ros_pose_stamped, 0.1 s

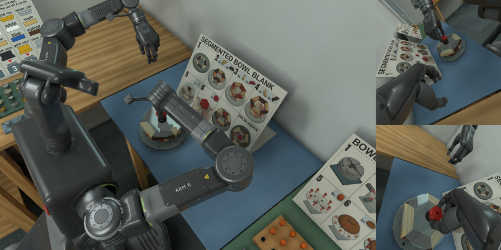R 384 84 122, 0 0 -100, 53 85 0, 23, tips 16 21 125, 14 72 125, 7 45 71, -10 41 63, -22 40 57. L 487 344 164, 0 1 -100, 1 100 1, 48, tips 15 -15 125, 23 -78 126, 6 -79 126, -10 -40 66, -21 -39 60. Base. Camera 59 -531 931, 36 50 -79, 80 -59 -1
right_pose: {position: {x: 0.3840, y: 0.0839, z: 0.1223}, orientation: {x: 0.278, y: 0.961, z: 0.001, w: 0.002}}
right_gripper: {position: 0.0227}
right_thumb: {thumb_x: 0.0164, thumb_y: 0.0209, thumb_z: 0.1247}
right_index: {index_x: 0.0144, index_y: 0.0723, index_z: 0.1251}
right_middle: {middle_x: 0.0066, middle_y: 0.0448, middle_z: 0.0706}
right_ring: {ring_x: -0.0097, ring_y: 0.0414, ring_z: 0.0626}
right_little: {little_x: -0.0217, little_y: 0.0405, little_z: 0.0568}
left_pose: {position: {x: 0.4871, y: 0.3445, z: 0.1637}, orientation: {x: -0.004, y: -1.000, z: -0.004, w: 0.000}}
left_gripper: {position: 0.0480}
left_thumb: {thumb_x: 0.0151, thumb_y: -0.0153, thumb_z: 0.1248}
left_index: {index_x: 0.0235, index_y: -0.0781, index_z: 0.1258}
left_middle: {middle_x: 0.0060, middle_y: -0.0786, middle_z: 0.1256}
left_ring: {ring_x: -0.0099, ring_y: -0.0404, ring_z: 0.0659}
left_little: {little_x: -0.0213, little_y: -0.0393, little_z: 0.0598}
base: {forward: 0.0000, left: 0.0000, turn_left: 0.000}

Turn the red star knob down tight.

right_pose: {position: {x: 0.3835, y: 0.0839, z: 0.1224}, orientation: {x: 0.278, y: 0.960, z: 0.001, w: 0.001}}
right_gripper: {position: 0.0297}
right_thumb: {thumb_x: 0.0168, thumb_y: 0.0158, thumb_z: 0.1247}
right_index: {index_x: 0.0140, index_y: 0.0775, index_z: 0.1251}
right_middle: {middle_x: 0.0066, middle_y: 0.0449, middle_z: 0.0701}
right_ring: {ring_x: -0.0097, ring_y: 0.0414, ring_z: 0.0623}
right_little: {little_x: -0.0215, little_y: 0.0405, little_z: 0.0564}
left_gripper: {position: 0.0478}
left_thumb: {thumb_x: 0.0150, thumb_y: -0.0156, thumb_z: 0.1247}
left_middle: {middle_x: 0.0060, middle_y: -0.0785, middle_z: 0.1256}
left_ring: {ring_x: -0.0099, ring_y: -0.0405, ring_z: 0.0659}
left_little: {little_x: -0.0210, little_y: -0.0394, little_z: 0.0593}
